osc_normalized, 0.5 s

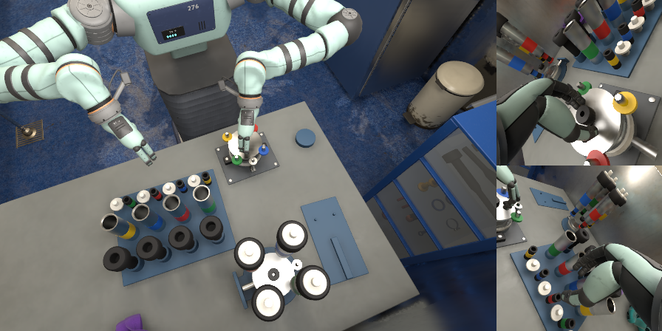R 500 -201 1002, 0 0 -100, 94 34 0, 36, tips 13 15 105, 20 64 106, 5 63 106. L 499 53 892, 0 0 -100, -92 40 0, 39, tips 13 -13 104, 20 -65 105, 6 -65 105. Base. Camera 878 -62 1578, -40 13 -91, 35 94 -2

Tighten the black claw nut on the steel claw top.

[0.000, 0.000, 0.000, 0.000, 0.000, 0.000, 0.10, 0.000, 0.000, 0.000, 0.000, 0.000, 0.000, 0.000, 0.000, 0.000, -0.005, -0.007, 0.010, 0.000, 0.001, 0.007, 0.45, -0.002, -0.034, 0.000, 0.000, 0.056, 0.000, 0.000, 0.046, 0.000, 0.000, 0.000, 0.000]
